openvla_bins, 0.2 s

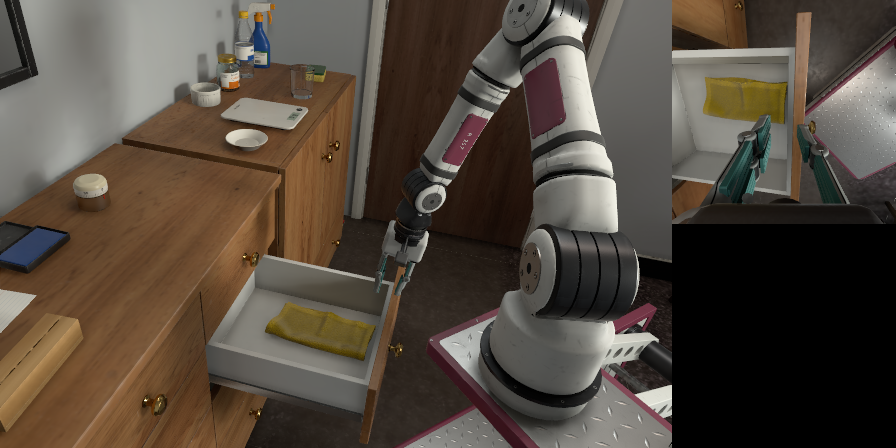R 117 131 1108, -21 79 57, 95 31 -9, 34. Camera 1406, 7 -83 -56

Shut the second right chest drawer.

148 139 120 130 123 136 14
